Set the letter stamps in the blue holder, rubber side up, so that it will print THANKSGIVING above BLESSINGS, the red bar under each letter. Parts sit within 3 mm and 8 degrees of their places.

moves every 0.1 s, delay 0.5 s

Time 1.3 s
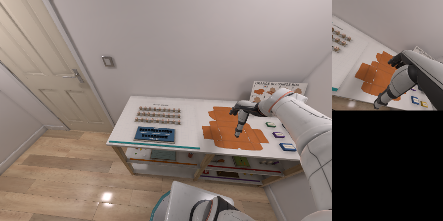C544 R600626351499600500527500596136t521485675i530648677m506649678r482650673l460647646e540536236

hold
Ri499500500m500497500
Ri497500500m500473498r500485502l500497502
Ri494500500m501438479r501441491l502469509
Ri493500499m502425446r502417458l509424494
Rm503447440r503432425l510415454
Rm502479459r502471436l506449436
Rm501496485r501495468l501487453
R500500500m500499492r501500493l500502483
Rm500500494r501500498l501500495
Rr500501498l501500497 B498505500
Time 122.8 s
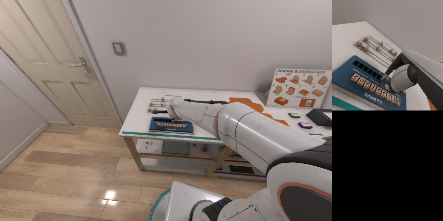C544 R514647376501600509509491599005t522549676i522586678m509564589r485561579l469560572e546535253

R501499500t500502499i500497499
Rt500499500i500501500
R501499499t500499500i500501500
Rt500498500i500502500
R501497499t500500499i500499500
R501491500t500497500i499502500
R501484501t500491500i499508499m500499506r500498505l501497503
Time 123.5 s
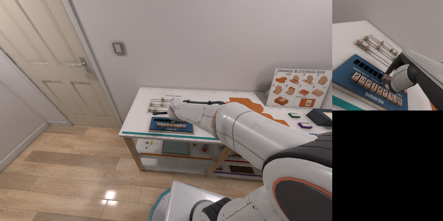C544 R514649376501600509509491599005t521548676i522587678m509564589r485561579l469560572e546535254

R505482506t500489501i499509500l500498504
R510484514499500500500i500507500m500497507r500497509l501497508
R516490524498500500500m499499508r500499506l501499505
R520496532498500500500m499500507r500500505
R524499538m500501506r500500503l501500502
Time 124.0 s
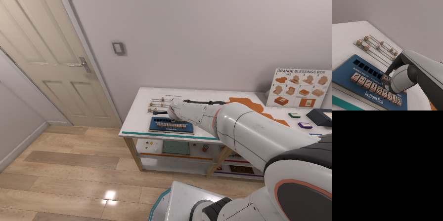C544 R514647376501600509509491599008t521546676i522588678m509564589r485561579l469560572e546535253

R526499541499500500500r500500503l500500502
R527499542m500501503r500500503l500500502
R527499542500500500500r500499502l500500502
R527499541500500500500r500499502l501500502
R527499541500500500500
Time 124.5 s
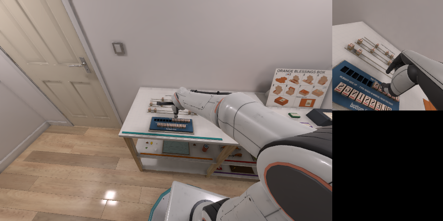C544 R520641386501600506509494599023t521536677i521598678m509561601r486558589l469556580e545535258

R527499541500500500500l501499501
R528499542500500500500
R526499539500500500500
R522499534
R517501526500501500500
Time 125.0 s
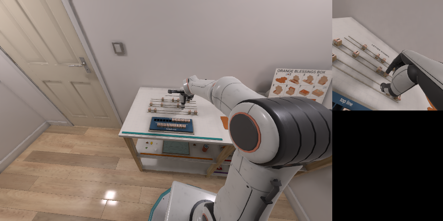C544 R534641409501600503508497600024t521535677i522598678m509562605r486557593l469556583e545540278

R511504516
R506503508
hold
hold
hold
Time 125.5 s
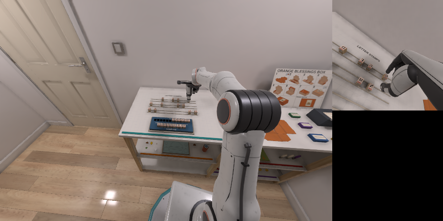C544 R547641430500600500507500600024t521535677i522598678m509562605r486557594l470555584e549550297

R500506499t501503500i500497500
R500513499t501506500i500495500
R500516499t500505500i500495500
R501512499t500505500i500494500
R501508499t500504500i500494500
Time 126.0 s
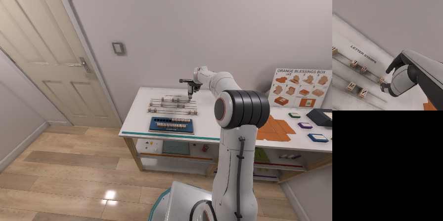C544 R550642435500600500508500600023t521535677i522598678m509562605r486557594l470555584e550553301

R501505499t500504500i500494500
R500502499t499504500i500494500
Rt499505500i500494500
Rt500505500i501494500
R501498499t501502499i501497499
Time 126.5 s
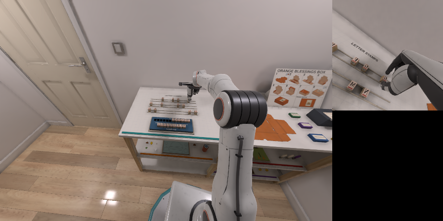C544 R550648435500600500508500600016t522541677i522594678m509562605r486557594l470555584e550554303

R501493499t501505498i501493498m500500498r500500498l500501499
R500486499t501509497i501490497m500499495r500500496l501500496
R500480498t501511497i501490497r500500496l501501496
R498478496t501512497i502490497m500500495r500500496l501501496
R493480488m500500495r500500496l501501496
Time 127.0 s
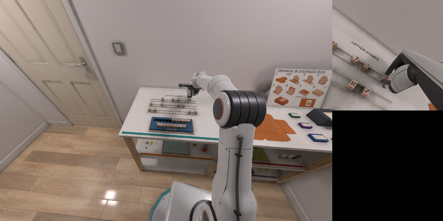C544 R550650435500600500508500600006t521546677i522586679m509562605r486557594l470555584e550554303

R486484479t501511497r500501496
R480489471m500500496r500501496l500501497
R477495466m500500496r500501496l500501497
R476498464
R474499463m500500496r500501496l500501497
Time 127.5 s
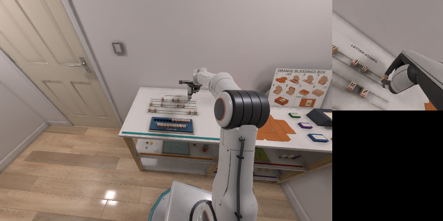C544 R550643434500600501508499600005t521547677i522584678m509562600r486557590l470556580e549553301

R474499464
R475499463m500501497r499502498l500501498
R476499464
R475499463m500502499r499502499
R474499464
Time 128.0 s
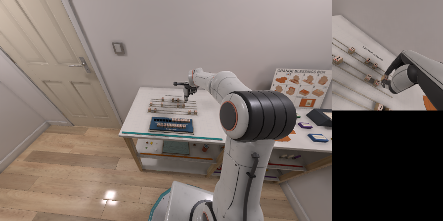C544 R540639421500600501508499600005t522547676i523584679m509562594r486558584l470558575e546544287

R475499464
R476499464
R478499467
R480499472
R484500478
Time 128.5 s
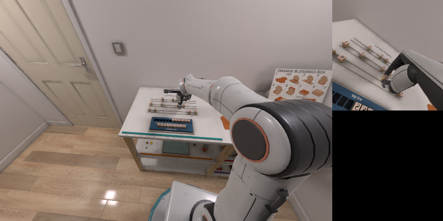C544 R527639402500600501509499600005t522547676i523584679m509563590r486560580l469559572e544538271

R489502484
R492503488
hold
R499500498
R501500499
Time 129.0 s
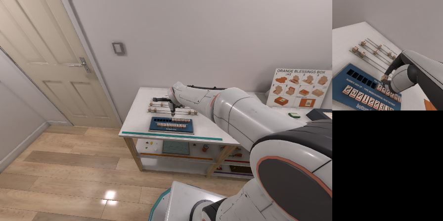C544 R513639382500600501509499600006t522547676i523584679m509564589r485560580l469559572e545535258

hold
R501500499
R500505499501501500500
R500511499503503499500
R500512499
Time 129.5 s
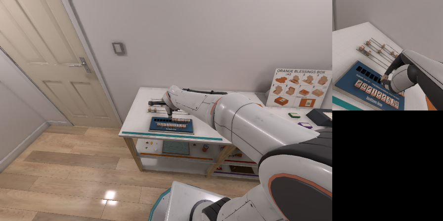C544 R509640377500600500509500600006t522547676i523584679m509564589r485560580l469559572e545535255

R501510499
R501508499
R501507500
R500508499
R501509499
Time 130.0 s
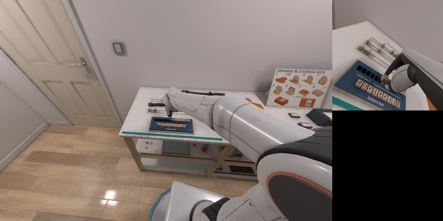C544 R509642377501600502511498599006t522547676i523584679m509564589r485560580l469559572e545535256

R501506499
Rt502510497i501489496r500501499
hold
hold
Rt502508498i501492498
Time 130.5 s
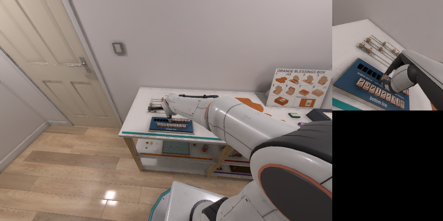C544 R509647377501600503511497599006t521547676i523584679m509564589r485560580l469559572e544535258

R501498500t500503500i500497500
Rt500499500i500501500
R500499499500501500500t500499500
R500499499t500498499i500502499
R501497499t500501500i500499500
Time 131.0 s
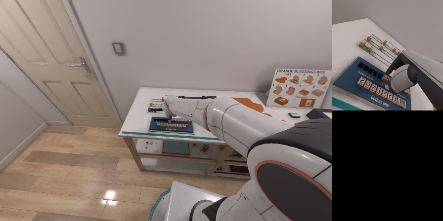C544 R509649377501600503511497599006t522547676i522584678m509564589r486561580l469559572e544535258

R501490500t500498500i500502500
R500484501t500493500i499509500m500500503r500499502l500499502
R498482507500499500500t500490500i499511500m500498509r500497509l501497508
R495485515t500493500m500499506r500499507l500499506
R492492526m499499509r500499503l500499503
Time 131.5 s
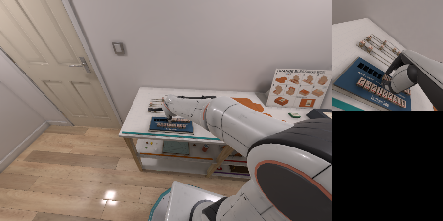C544 R509649377501600502512497599009t521545676i522586678m509564589r486561580l469559572e543535259

R488497536499499500500m499501505r500500503l501498504
R486499542m500500503
R485499545500499501500m500500503r500500503l501499505
R485499545m500500503r500500503
R485499546
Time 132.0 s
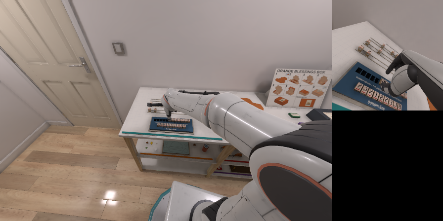C544 R508642381501600503511497599022t521536676i522597678m510563596r486559587l469557578e543535259

R485499543501499501500m500500502r500499502
R487499538m500499502r500499502
R491501529
R494503519
R497502509501500501500
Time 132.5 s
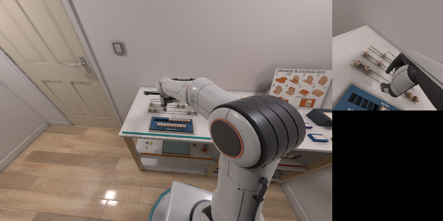C544 R500641403501600500509500600023t521535676i522598679m509562603r486558591l470555584e536541279

hold
hold
hold
R500506499t500502500i500495499
R500512499t500504500i500493499
